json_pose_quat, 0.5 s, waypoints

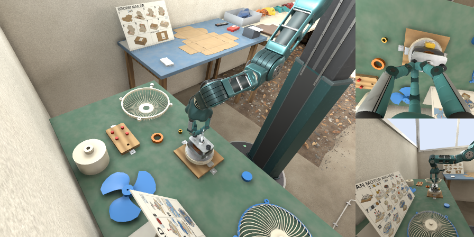R 521 128 906, 0 1 -100, -8 100 1, 0, tips 0 -6 153, 6 3 152, -6 3 153. Base. Camera 749 612 1479, -21 -69 -69, -97 25 5
{"arm": {"position": [0.521, 0.128, 0.906], "rotation": [0.001, 0.040, -0.999, -0.005], "gripper": 0.000, "thumb": [0.000, -0.006, 0.153], "index": [0.006, 0.003, 0.152], "middle": [-0.006, 0.003, 0.153]}, "base": [0.000, 0.000, 0.000]}

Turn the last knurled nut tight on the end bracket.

{"arm": {"position": [0.517, 0.125, 0.897], "rotation": [0.003, 0.418, -0.908, -0.003], "gripper": 0.011, "thumb": [0.000, 0.010, 0.144], "index": [-0.014, -0.007, 0.139], "middle": [0.014, -0.007, 0.139]}}
